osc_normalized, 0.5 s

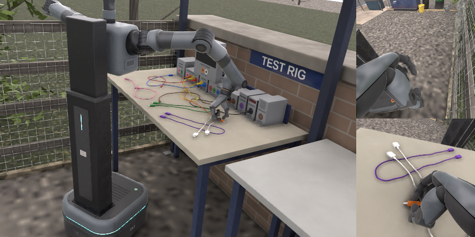R 263 -589 848, -13 -40 -91, -70 69 -20, 3, tips 17 28 108, 24 52 109, 6 44 75, -13 41 67. L 282 438 991, 5 47 -88, 97 18 15, 18, tips 17 -22 108, 26 -71 109, 6 -44 74, -13 -41 66. Base. Camera -1252 -1207 1568, 79 46 -41, 53 -85 7

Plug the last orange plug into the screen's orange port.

[0.001, 0.002, 0.132, 0.000, 0.000, 0.000, 1.00, 0.000, 0.027, -0.002, -0.004, -0.003, 0.004, 0.000, 0.000, 0.000, 0.000, 0.000, -0.007, 0.000, 0.000, 0.000, 0.000, 0.000, 0.000, 0.62, 0.000, 0.000, 0.000, 0.000, 0.000, 0.000, 0.000, 0.000, 0.000, 0.000, 0.000, 0.000, 0.000, 0.000, 0.000]
